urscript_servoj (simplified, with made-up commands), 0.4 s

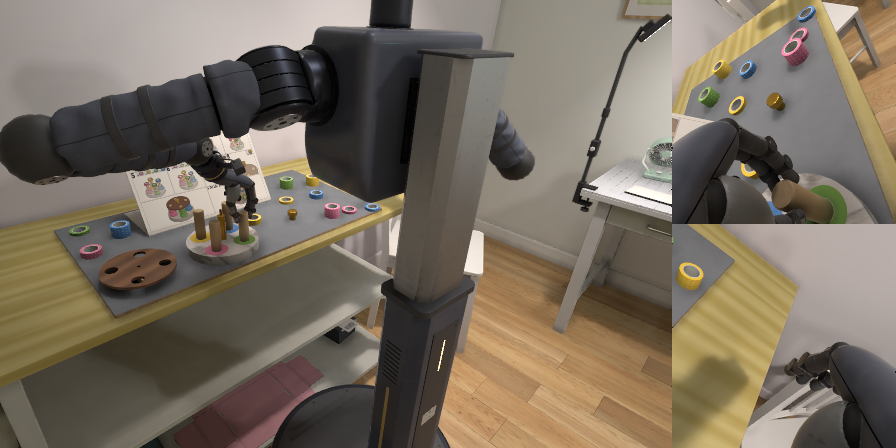R joints -22 44 50 126 62 -90 -3, 354 -480 211, 0 0 -100, 100 0 0, 96, tips 15 -12 123, 21 106 124, 4 106 125, -13 107 122, -28 104 102. L joints 56 68 -86 132 67 -40 -8, 347 149 102, 0 -2 -100, -32 95 -2, 18, tips 15 -31 124, 23 -64 125, 6 -63 125, -10 -43 56, -22 -42 51. Torso joints 765. Base. Camera -491 569 550, 67 -59 -45, -64 -77 4
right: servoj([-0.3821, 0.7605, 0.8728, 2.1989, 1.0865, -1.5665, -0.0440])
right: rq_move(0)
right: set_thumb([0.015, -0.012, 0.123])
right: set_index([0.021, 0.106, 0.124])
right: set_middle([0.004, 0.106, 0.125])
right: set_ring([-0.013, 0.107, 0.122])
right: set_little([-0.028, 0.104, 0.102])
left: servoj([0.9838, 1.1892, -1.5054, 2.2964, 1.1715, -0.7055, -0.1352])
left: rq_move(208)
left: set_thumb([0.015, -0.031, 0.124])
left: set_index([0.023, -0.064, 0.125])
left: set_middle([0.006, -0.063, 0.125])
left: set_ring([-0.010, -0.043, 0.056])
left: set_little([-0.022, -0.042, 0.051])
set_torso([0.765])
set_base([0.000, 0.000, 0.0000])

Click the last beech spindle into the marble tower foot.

right: servoj([-0.3797, 0.7636, 0.8680, 2.1970, 1.0850, -1.5658, -0.0413])
left: servoj([0.9651, 1.1761, -1.5135, 2.2745, 1.1541, -0.6902, -0.1397])
left: rq_move(253)
left: set_thumb([0.019, -0.064, 0.109])
left: set_index([0.021, -0.046, 0.119])
left: set_middle([0.005, -0.048, 0.118])
left: set_little([-0.022, -0.042, 0.052])
